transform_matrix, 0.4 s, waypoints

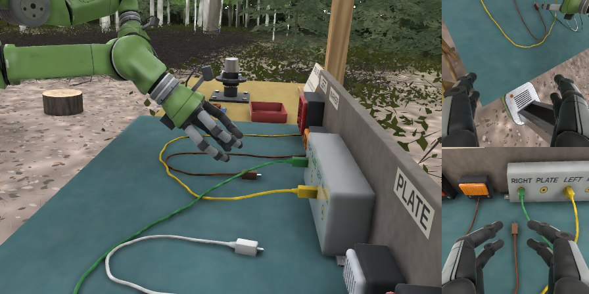R 612 -33 70, 79 1 -62, 2 -100 0, 40, tips 18 -28 146, 18 28 147, -18 28 146, -18 -29 146. L 337 327 139, 33 -53 -78, -43 -82 38, 126, tips 18 74 147, 18 -74 147, -18 -74 147, -18 74 147. Base. Camera 660 -821 335, -8 94 -32, 99 10 4
right matrix: 0.618 0.018 0.786 0.612 0.010 -1.000 0.015 -0.033 0.786 -0.001 -0.618 0.070; gripper: 0.040; thumb: 0.018 -0.028 0.146; index: 0.018 0.028 0.147; middle: -0.018 0.028 0.146; ring: -0.018 -0.029 0.146
left matrix: 0.843 -0.427 0.326 0.337 -0.211 -0.821 -0.530 0.327 0.494 0.379 -0.783 0.139; gripper: 0.126; thumb: 0.018 0.074 0.147; index: 0.018 -0.074 0.147; middle: -0.018 -0.074 0.147; ring: -0.018 0.074 0.147
base: 0.000 0.000 0.000

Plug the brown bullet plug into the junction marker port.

right matrix: 0.618 0.018 0.786 0.598 0.011 -1.000 0.015 -0.030 0.786 -0.001 -0.619 0.059
left matrix: 0.843 -0.427 0.326 0.338 -0.212 -0.822 -0.529 0.328 0.494 0.377 -0.783 0.139
